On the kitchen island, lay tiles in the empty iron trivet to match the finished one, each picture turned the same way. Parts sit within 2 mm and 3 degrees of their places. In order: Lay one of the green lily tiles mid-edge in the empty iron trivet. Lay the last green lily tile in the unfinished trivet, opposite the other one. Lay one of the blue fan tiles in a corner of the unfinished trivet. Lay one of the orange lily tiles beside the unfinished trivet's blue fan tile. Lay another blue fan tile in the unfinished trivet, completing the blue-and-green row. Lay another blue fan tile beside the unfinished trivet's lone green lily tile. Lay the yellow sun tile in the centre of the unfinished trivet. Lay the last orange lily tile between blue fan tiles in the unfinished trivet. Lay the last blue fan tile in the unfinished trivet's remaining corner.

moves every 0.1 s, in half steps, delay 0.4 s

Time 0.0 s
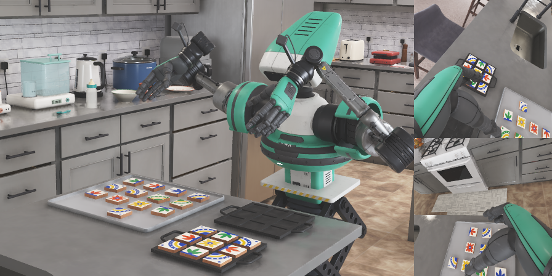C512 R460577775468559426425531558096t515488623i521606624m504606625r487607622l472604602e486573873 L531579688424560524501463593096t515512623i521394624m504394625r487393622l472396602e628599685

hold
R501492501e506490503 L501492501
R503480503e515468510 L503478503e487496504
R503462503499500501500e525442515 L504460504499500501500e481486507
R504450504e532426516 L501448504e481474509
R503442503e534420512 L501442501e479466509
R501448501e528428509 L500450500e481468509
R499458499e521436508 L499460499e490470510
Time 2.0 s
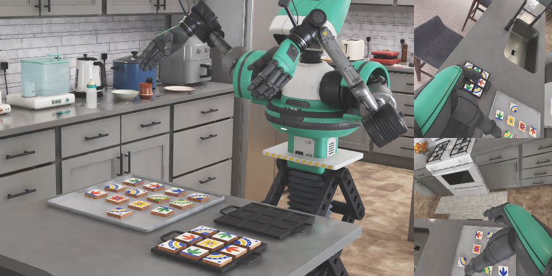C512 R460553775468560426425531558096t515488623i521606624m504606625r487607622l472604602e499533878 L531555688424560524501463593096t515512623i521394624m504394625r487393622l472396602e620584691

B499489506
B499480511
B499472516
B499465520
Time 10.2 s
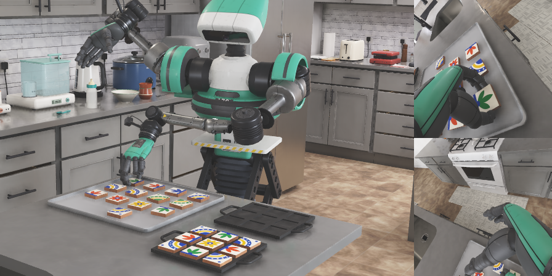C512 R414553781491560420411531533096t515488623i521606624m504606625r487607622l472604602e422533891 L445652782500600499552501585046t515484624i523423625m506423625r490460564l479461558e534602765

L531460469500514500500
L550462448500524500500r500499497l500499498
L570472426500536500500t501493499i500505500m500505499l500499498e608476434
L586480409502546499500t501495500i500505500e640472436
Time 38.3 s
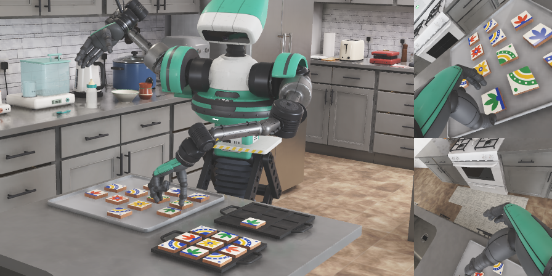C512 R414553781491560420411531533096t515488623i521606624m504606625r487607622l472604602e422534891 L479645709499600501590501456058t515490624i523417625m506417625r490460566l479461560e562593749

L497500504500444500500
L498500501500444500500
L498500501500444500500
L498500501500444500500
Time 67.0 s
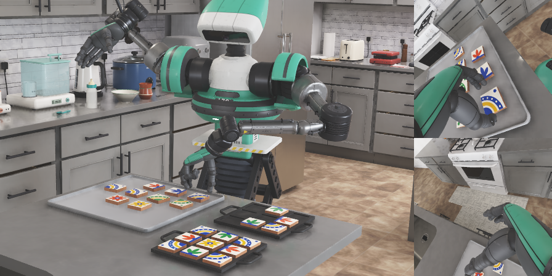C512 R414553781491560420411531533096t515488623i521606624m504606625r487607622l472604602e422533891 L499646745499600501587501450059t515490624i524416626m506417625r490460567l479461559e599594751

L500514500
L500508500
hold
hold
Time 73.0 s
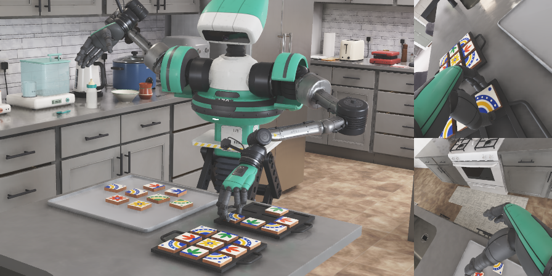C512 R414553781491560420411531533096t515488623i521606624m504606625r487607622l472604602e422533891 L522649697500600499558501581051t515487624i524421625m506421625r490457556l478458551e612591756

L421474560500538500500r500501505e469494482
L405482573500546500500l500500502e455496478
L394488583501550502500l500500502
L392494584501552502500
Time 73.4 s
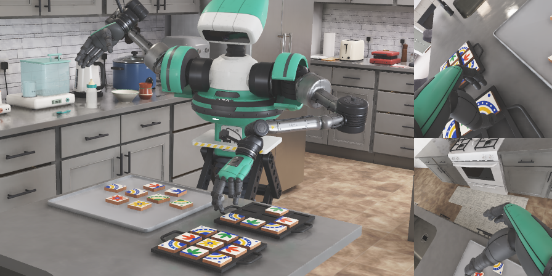C512 R414553781491560420411531533096t515488623i521606624m504606625r487607622l472604602e422533891 L517643701500600499565501576058t515490624i524417626m506417625r490460561l478459555e611589755

L394498583500552500500r500500501
L394500583500552500500
L393500581500552500500e410504485
L393500581501552502500e403502491
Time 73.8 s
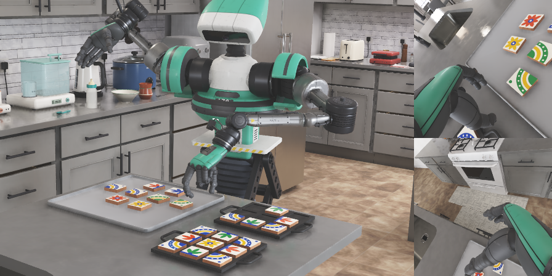C512 R414553781491560420411531534096t515488623i521606624m504606625r487607622l472604602e422533891 L497639716499600499586501551058t515490624i524417626m506417625r490460565l478460558e602589751

L393498581501552502500
L394500583500552500500
L394502583500552500500
L394504583500552500500
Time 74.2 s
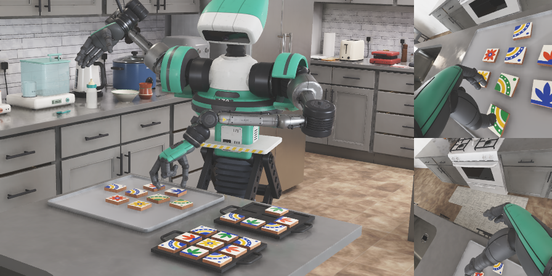C512 R414553781490560420411531534096t515488623i521606624m504606625r487607622l472604602e422533891 L475640733500600499599501516058t515490624i524417626m506417625r490460566l478460559e585591747

L402508577501548502500
L413514567501542502500
L436522550499532503500e418496537
L457526535498522501500e445490528
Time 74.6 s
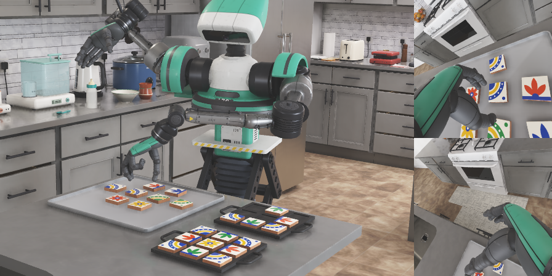C512 R414553781490560420411531534096t515488623i521606624m504606625r487607622l472604602e422533891 L453640750500600500598500478058t515490624i524417626m506417625r490460566l478460559e563593749

L479520515498510501500e471492514
L491508505
hold
hold
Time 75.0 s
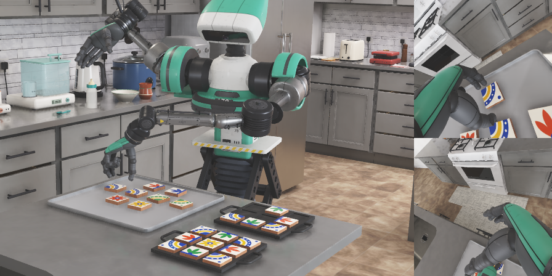C512 R414553781491560420411531534096t515488623i521606624m504606625r487607622l472604602e422533891 L437644763499600501588501452058t515490624i524417625m506417625r490460566l478460559e541594757

L500502500
L496508502500498500500
L491514505500496500500
L493522504
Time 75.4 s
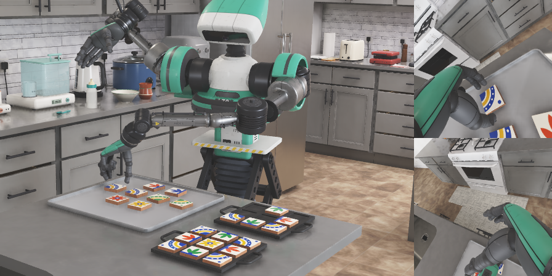C512 R414553781491560420411531534096t515488623i521606624m504606625r487607622l472604602e422534891 L435646764499600500587501450058t515490624i524417626m506417625r490460566l478460559e537593759

L496526502
L500522500
L500512500
L502504499
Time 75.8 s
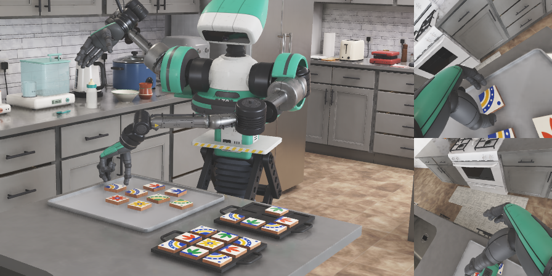C512 R414553781491560420411531533096t515488623i521606624m504606625r487607622l472604602e422534891 L433648765499600500587501452058t515490624i524417625m506417625r490460566l478460559e536594760

hold
L500500500
hold
hold
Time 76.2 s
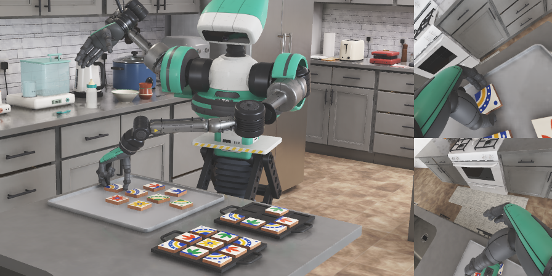C512 R414553781491560420411531533096t515488623i521606624m504606625r487607622l472604602e422534891 L433652765499600500588501452058t515490624i524417626m506417625r490460566l478460559e536596761

hold
L500500500
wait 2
Lt500494500i500505500m500506500
Lt500489500i500511500m500511500
Lt500488500i500512500m500512500
Lt500499500i499500500m500500499
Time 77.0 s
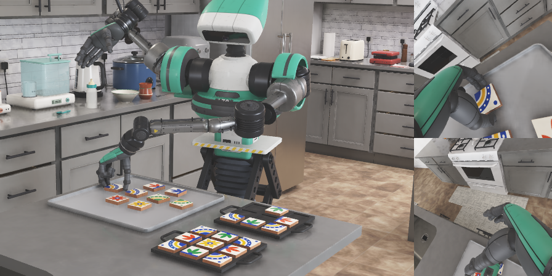C512 R414553781491560420411531533096t515488623i521606624m504606625r487607622l472604602e422534891 L433652764499600500588501452058t515490624i524417625m506417625r490460566l478460559e535596761

Lt501494499i499499499m500500499r500500498l501500499
Lt501489498i499501499m500502498r500500497l500500497
L502496499t501489498i500504499m500505499l501500497
L502486499t500489499i500507500m500507499r500500497
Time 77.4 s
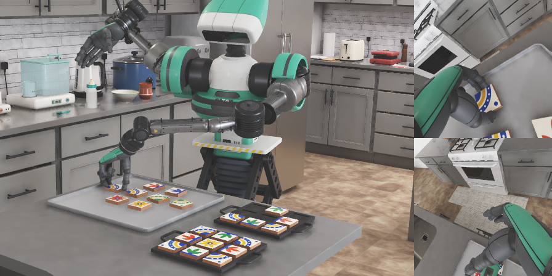C512 R414553781491560420411531533096t515488623i521606624m504606625r487607622l472604602e422534891 L433652765499600500588501452046t515485625i524424626m506424626r490460566l478460559e535596761

L506474499500498500500r500500497l501499498
L516466496500494500500l500500498
L537464488500486500500r500500497l500500498
L560468476500476500500t501488498r500500497l500500498e577480452
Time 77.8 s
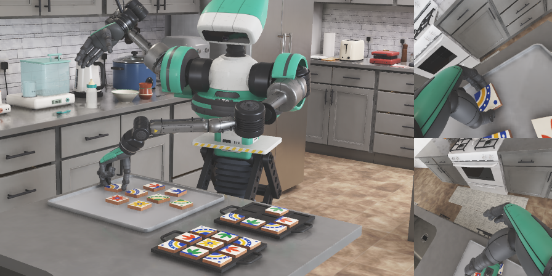C512 R414553781491560420411531533096t515488623i521606624m504606625r487607622l472604602e422534891 L433651764499600500588501452046t515483624i524422625m506422625r490460563l479460556e536596761

L586474466500468500500e603478448
L605482460502460499500r500499498l500499498e621480452
L615488457503456501500e631482463
L620496457502454499500
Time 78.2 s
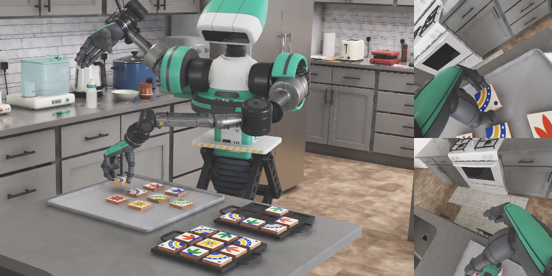C512 R414553781491560420411531533096t515488623i521606624m504606625r487607622l472604602e422534891 L438645763499600500591501458046t515484625i524423626m506423625r491460560l479460554e541593757

L620498457500454500500r499499499l500499499
L618500458502454499500
L617502456502454499500
L616500455501454497500r500499499e611488520
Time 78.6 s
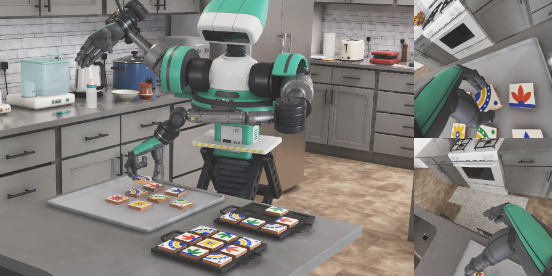C512 R414553781491560420411531533096t515488623i521606624m504606625r487607622l472604602e422534891 L460641754498600500599502485046t515483624i524423626m506423625r491459558l479459552e564589747

L619500456501454497500e607486529
L619500456501454497500e602488538
L618500454499454498500e600486546
L616500455499454498500
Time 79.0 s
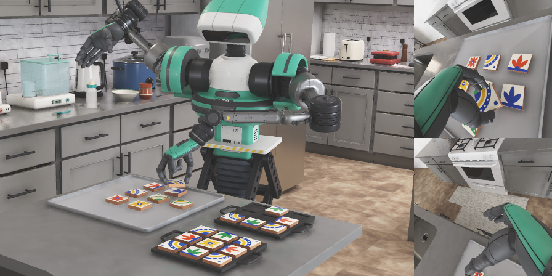C512 R414553781491560420411531533096t515488623i521606624m504606625r487607622l472604602e422534891 L484641745498600500598502519046t515483624i524423626m506423625r490459557l478458551e591588747

L616502455502454499500
L616504455502454499500
L611510457499456498500
L596514465499462498500
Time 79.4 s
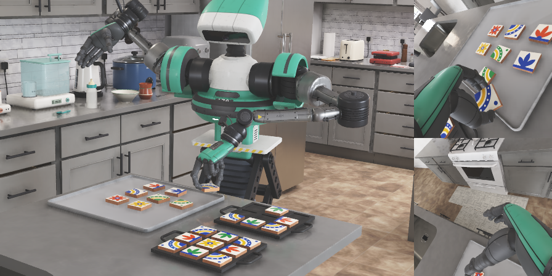C512 R414553781491559420411531533096t515488623i521606624m504606625r487607622l472604602e422534891 L509641736498600499587502549046t515483624i524423626m506423625r490458556l478458551e613585755

L573518472501472497500
L548520480502482499500
L528518488500490500500
L512510496499494498500
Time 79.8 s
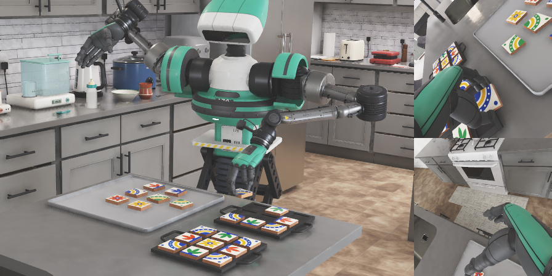C512 R414553781491560420411531533096t515488623i521606624m504606625r487607622l472604602e422534891 L532643727499600499567502574046t515483624i524423626m506423625r490458556l478458551e629582767

L502502499499498498500
hold
hold
hold
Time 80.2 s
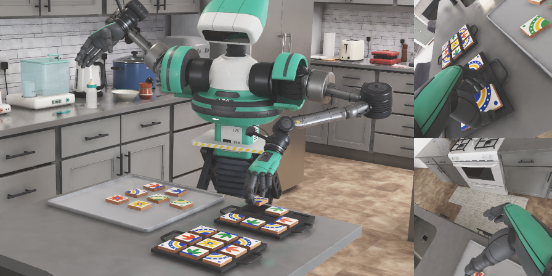C512 R414553781491560420411531533096t515488623i521606624m504606625r487607622l472604602e422533891 L541646724499600499557501582046t515483624i524423626m506423625r490458556l478458551e634581773

hold
L500504500
L502508499
L502512499
L500512500
L500510500
